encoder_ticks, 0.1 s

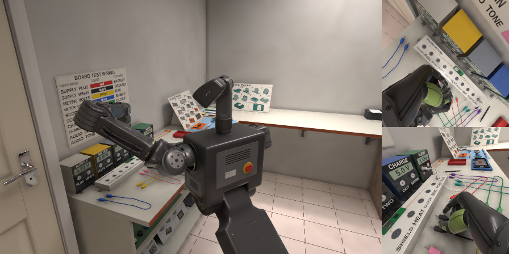R joints 73 -3 -91 86 20 -100 155, 539 107 24, 55 37 -74, 57 -82 1, 10, tips 15 29 125, 15 64 126, 6 43 74, -10 40 66, -22 39 60. L joints -32 133 37 107 115 -55 158, 520 227 211, 53 -64 -55, 8 -61 79, 11, tips 15 -28 125, 15 -65 126, 7 -43 74, -10 -40 66, -21 -39 59. Torso joints 290. Base. Camera -671 550 665, 82 -48 -32, -51 -86 -2
2875,2009,1008,3025,2273,909,3813,10,15,29,125,15,64,126,6,43,74,-10,40,66,-22,39,60,1685,3560,2466,3261,3358,1424,3844,11,15,-28,125,15,-65,126,7,-43,74,-10,-40,66,-21,-39,59,290,0,0,2048

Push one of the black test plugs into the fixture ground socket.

2874,2009,1008,3024,2272,910,3814,10,14,29,125,15,64,126,6,43,74,-10,40,67,-21,39,60,1685,3560,2466,3261,3358,1424,3844,11,14,-28,124,16,-65,126,6,-44,73,-10,-40,65,-21,-39,59,290,0,0,2048
